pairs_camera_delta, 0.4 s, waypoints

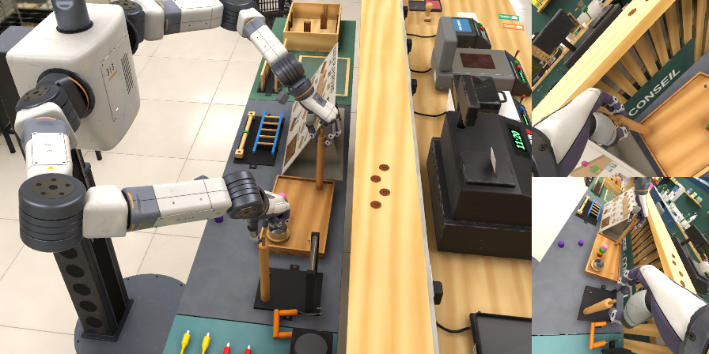R -6 119 1184, 2 77 64, 48 -57 67, 36, tips 15 21 124, 24 72 125, 6 73 125, -10 40 66, -22 39 59. L 155 -104 1513, 2 77 63, -94 -20 28, 14, tips 14 -33 123, 23 -62 125, 7 -62 125, -10 -43 56, -22 -41 51. Camera 1887, -2 -77 -64

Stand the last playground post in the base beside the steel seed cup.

R: position x=+0 y=+6 z=+5 rotation rx=+0.1 ry=+0.1 rz=-0.1 grip=+2 thumb thumb_x=+0 thumb_y=-1 thumb_z=+0 index index_x=+0 index_y=+1 index_z=+0 middle middle_x=+0 middle_y=+1 middle_z=+0 ring ring_x=+0 ring_y=+0 ring_z=+0 little little_x=+0 little_y=+0 little_z=+0 | L: position x=+0 y=+0 z=+0 rotation rx=+0.0 ry=+0.0 rz=+0.1 grip=-14 thumb thumb_x=+1 thumb_y=-16 thumb_z=-6 index index_x=-2 index_y=+10 index_z=-3 middle middle_x=-1 middle_y=+8 middle_z=-3 ring ring_x=+0 ring_y=+0 ring_z=+0 little little_x=+0 little_y=+0 little_z=+0
